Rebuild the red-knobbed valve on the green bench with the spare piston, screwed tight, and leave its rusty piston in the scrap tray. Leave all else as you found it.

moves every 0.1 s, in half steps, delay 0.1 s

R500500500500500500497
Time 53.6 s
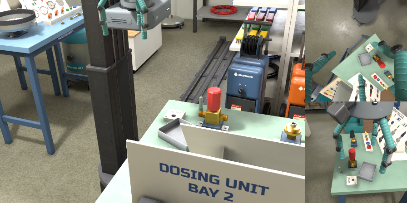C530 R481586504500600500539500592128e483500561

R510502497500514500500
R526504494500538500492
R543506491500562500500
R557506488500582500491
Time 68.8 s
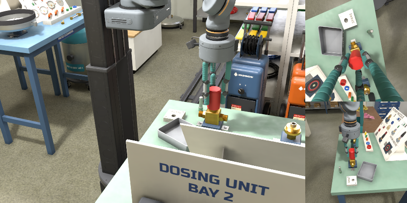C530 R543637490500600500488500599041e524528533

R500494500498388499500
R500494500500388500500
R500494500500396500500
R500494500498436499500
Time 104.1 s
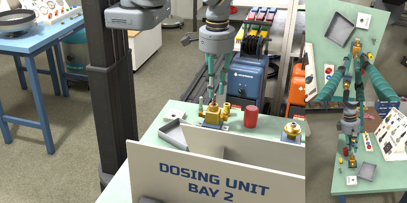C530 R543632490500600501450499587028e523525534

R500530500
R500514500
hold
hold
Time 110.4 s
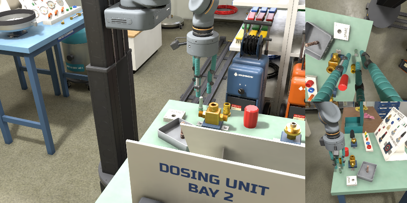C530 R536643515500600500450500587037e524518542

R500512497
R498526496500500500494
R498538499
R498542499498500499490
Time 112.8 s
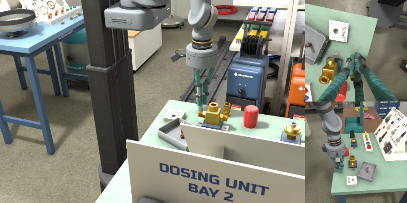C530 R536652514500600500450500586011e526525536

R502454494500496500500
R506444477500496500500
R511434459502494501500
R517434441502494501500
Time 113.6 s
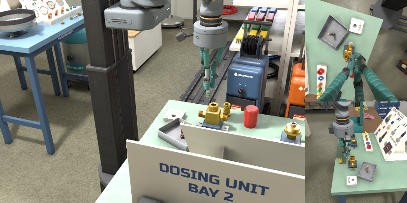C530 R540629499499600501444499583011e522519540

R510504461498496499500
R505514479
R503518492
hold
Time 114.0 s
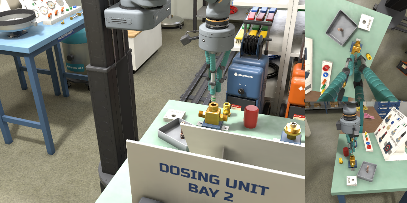C530 R543629490500600500441500581011e522524535

R502504501
hold
hold
hold
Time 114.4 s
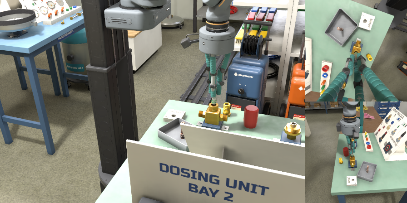C530 R543631490500600500441500581011e523525534

R500504500
R498508499
R498510499
R500512500
R500512500
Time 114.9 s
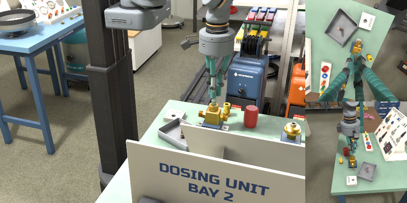C530 R543632490500600500441500581011e523525534

R500512500
R500510500
R500510500
R500510500
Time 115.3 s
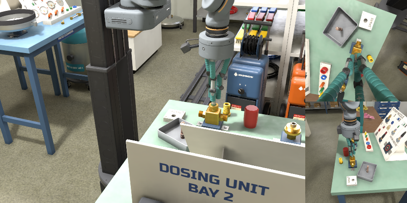C530 R543635490500600500442500581011e523527533

R500510500
R500506500
hold
hold
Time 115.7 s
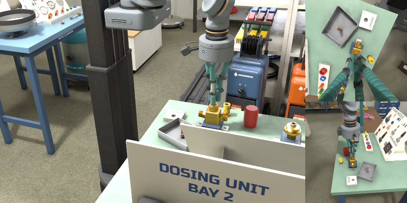C530 R543637490500600500442500581011e524528532

R500500500500500500516
hold
hold
hold
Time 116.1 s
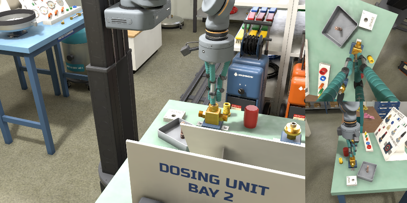C530 R543637490500600500442500581018e524528532

hold
hold
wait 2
R500484500
R500468500
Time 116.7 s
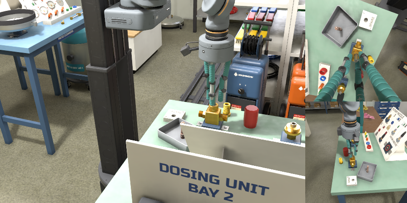C530 R543637490500600500442500581027e524528532

R502456501
R504452505500500500505
R516458519
R531472536502500501511
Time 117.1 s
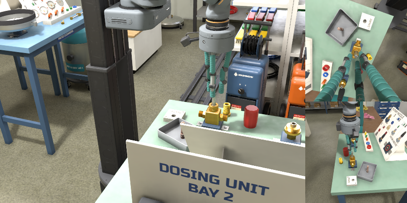C530 R543628490500600499442501581027e522523536

R547498552
R552524558500500500508
R545552554
R535570541
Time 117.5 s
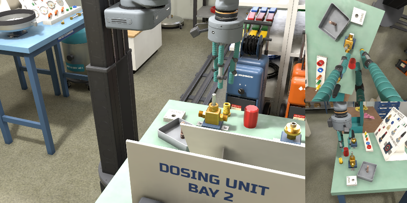C530 R552627500500600500441500581042e528520542

R522574525
R511564512
R504546505
R500528503
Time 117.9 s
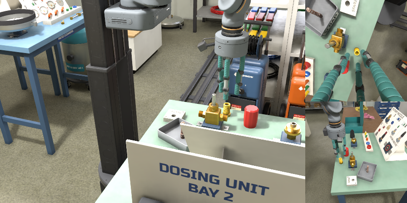C530 R557642506500600500441500581044e535526540

R502512501
R500504500
hold
hold
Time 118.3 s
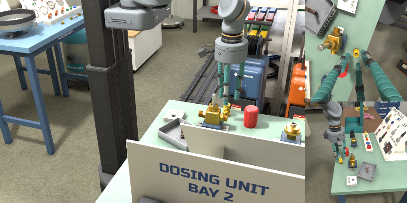C530 R558646506500600500442500581044e536528539

R498510499
R498522499500500500497
R501536498
R501544498500500500495
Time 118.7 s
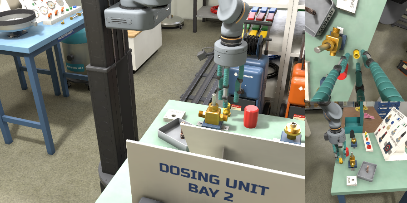C530 R557649506500600500441500581043e537530538

R500546500
R500540500
R500528500
R500518500
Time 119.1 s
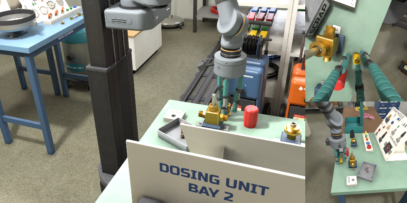C530 R557658506500600500442500581039e539536535

hold
R500502500
hold
R500500500500500500484
hold
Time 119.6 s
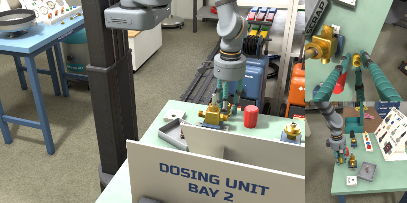C530 R557660506500600500441500581039e539538534

hold
hold
hold
hold
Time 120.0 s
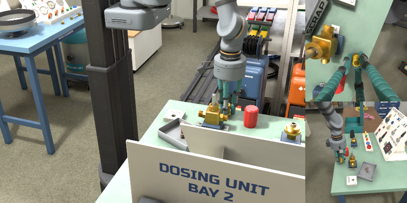C530 R557660506500600500441500581026e539538534

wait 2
R500488500
R500472500
R500452500
R498436499
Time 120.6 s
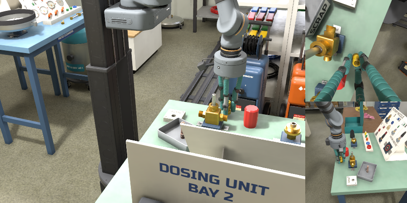C530 R557656506500600500442500581026e539536535

R497420498
R495410494
R491406489
R487406484
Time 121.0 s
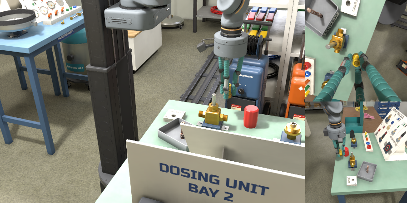C530 R556638505500600499441501581026e534525540

R482412477
R473422472
R468444465
R467468460
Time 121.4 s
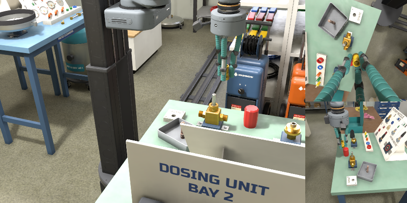C530 R552620500500600500441500581026e527517544

R465498459
R465522459
R474538467
R480544479
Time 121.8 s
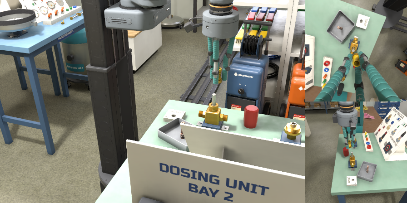C530 R545621492500600501442499581026e523520539

R490536490
R497524498
R500510500
R502504501
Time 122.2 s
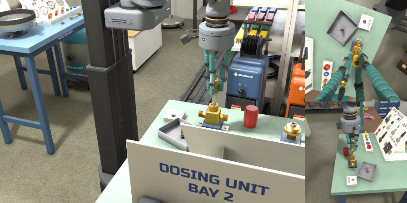C530 R543628490500600500442500581026e522523535

hold
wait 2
R500502500
R500508500
R500510500
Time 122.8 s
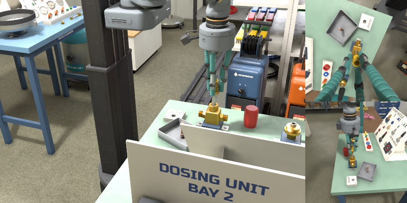C530 R543628490500600500442500581026e522524535

R500512500
R500510500
R500510500
R500510500
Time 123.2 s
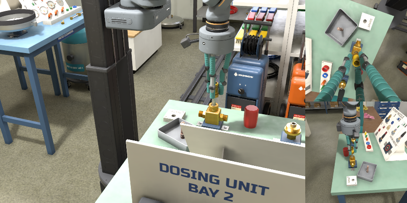C530 R543631490500600500441500581026e523525534

R500510500
R500510500
R500510500
R500510500
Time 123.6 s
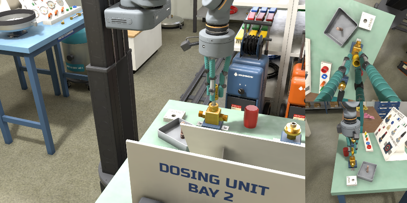C530 R543633490500600500441500581026e523526533

R500510500
R500510500
R500510500
R500510500
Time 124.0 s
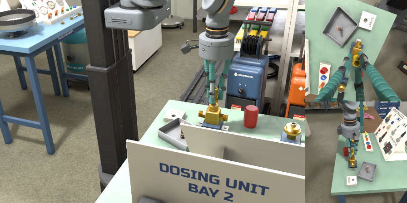C530 R543636490500600500442500581026e523527533

R500510500
R500510500
R500510500
hold
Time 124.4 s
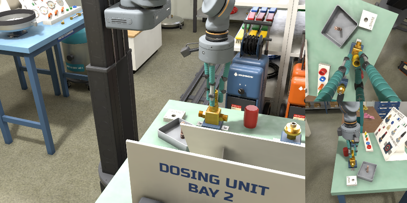C530 R543638490500600500442500581026e524528532

hold
hold
R500500500500500500513
hold
hold
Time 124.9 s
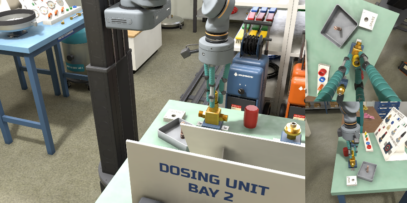C530 R543639490500600500442500581027e524529532

hold
hold
hold
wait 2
R500486500
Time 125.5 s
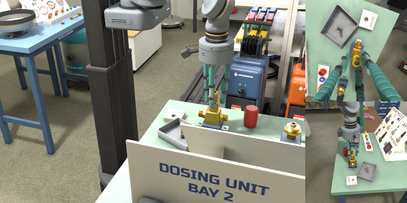C530 R543639490500600500442500581039e524529532

R500470500
R500452500
R502444501500500500503
R507450500
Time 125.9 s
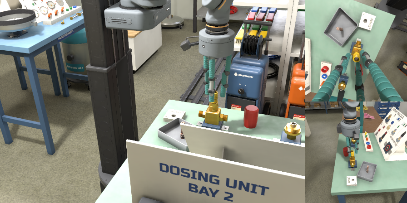C530 R543631490500600500441500581039e523526534

R514464500502500501507
R536480501
R563492500500500500511
R582508501
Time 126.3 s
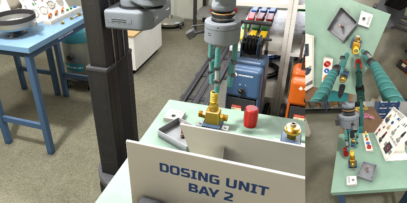C530 R548624490500600500442500581049e524523536

R592524501500500500511
R588540500
R576550499
R553554501
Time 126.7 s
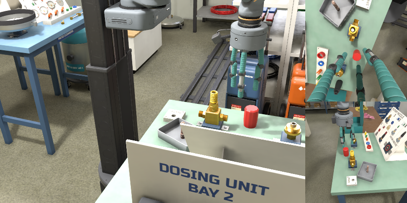C530 R567630490499600501442499581062e536533535

R534550500
R516538499
R506526499
R501512498
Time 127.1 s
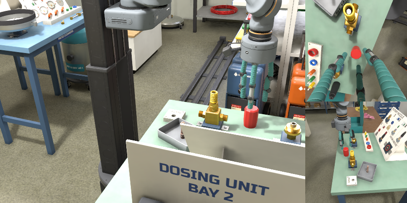C530 R573640490499600500442499581062e542543534

hold
R500500500
hold
hold
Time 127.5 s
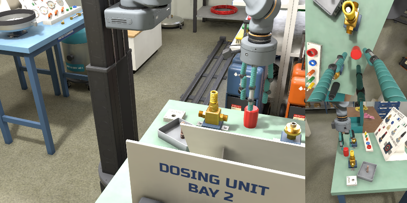C530 R573641490500600500442500581062e543543534

R500510497
R498524499500500500497
R498540499
R500548500500500500495
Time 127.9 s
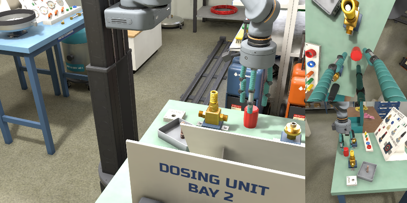C530 R573644490500600500442500581061e543545533

R501548498
R501542498
R500530500
R500520500
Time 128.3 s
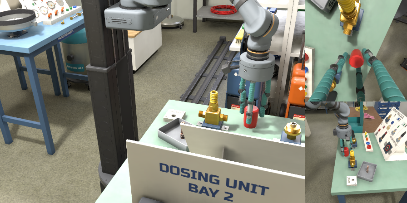C530 R573654489500600500441500581057e544552531

hold
R500502500500500500497
R500500500500500500497
R500500500500500500460
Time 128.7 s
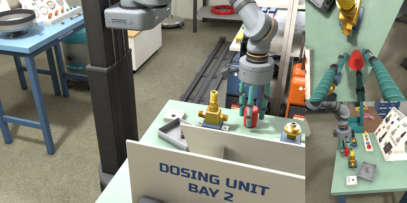C530 R573656490500600500441500581055e544553531

R500500500500500500460
R501500498500500500460
R500500500500500500460
R500500500500500500490
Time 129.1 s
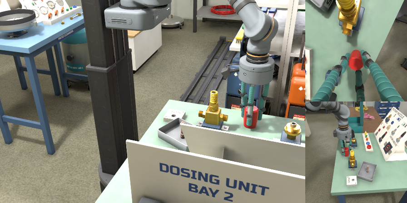C530 R573656489500600500441500581041e544553531

R500500500500500500490
R500500500500500500490
hold
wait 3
R500484500500496500500
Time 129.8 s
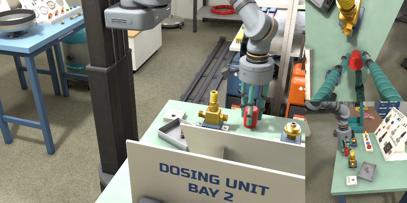C530 R573656489500600500441500581041e544553531

R500466500500492500500
R494444501500486500500
R487426501500480500500
R476412500500476500500
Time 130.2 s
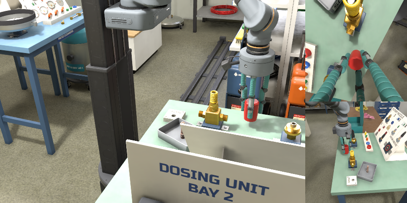C530 R573647489500600500435500576041e543548532

R461410500502476501500
R445414498502474501500
R434424500502474501500
R424438501502476501500
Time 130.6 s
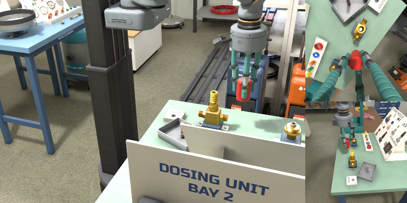C530 R564628489501600499422501562041e536533535

R418452502502476501500
R424474501502478501500
R435492499502484501500
R457512499502488501500
